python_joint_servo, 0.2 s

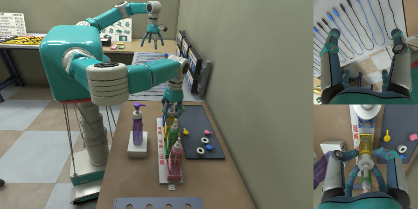R joints 65 97 -63 116 100 -82 97, 379 -432 160, 0 0 -100, 48 -88 0, 44, tips 0 -29 123, 28 0 123, 0 28 123, -28 0 123. L joints 105 49 -75 91 -70 97 -25, 463 139 293, 0 0 -100, 0 -100 0, 126, tips 0 73 123, 73 0 123, 0 -73 123, -73 0 123. Torso joints 415. Base. Camera 118 -954 602, 28 77 -57, 95 -31 5
right.servo_j([1.129, 1.687, -1.094, 2.026, 1.744, -1.439, 1.691])
right.gripper.move(0.044)
right.move_thumb(0.000, -0.029, 0.123)
right.move_index(0.028, 0.000, 0.123)
right.move_middle(0.000, 0.028, 0.123)
right.move_ring(-0.028, 0.000, 0.123)
left.servo_j([1.834, 0.857, -1.300, 1.587, -1.218, 1.685, -0.429])
left.gripper.move(0.126)
left.move_thumb(0.000, 0.073, 0.123)
left.move_index(0.073, 0.000, 0.123)
left.move_middle(0.000, -0.073, 0.123)
left.move_ring(-0.073, 0.000, 0.123)
torso.move(0.415)
base.move(0.000, 0.000, 0.000)

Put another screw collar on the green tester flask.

right.servo_j([1.144, 1.690, -1.083, 2.020, 1.759, -1.463, 1.683])
right.gripper.move(0.045)
right.move_index(0.029, 0.000, 0.123)
right.move_middle(0.000, 0.029, 0.123)
right.move_ring(-0.029, 0.000, 0.123)
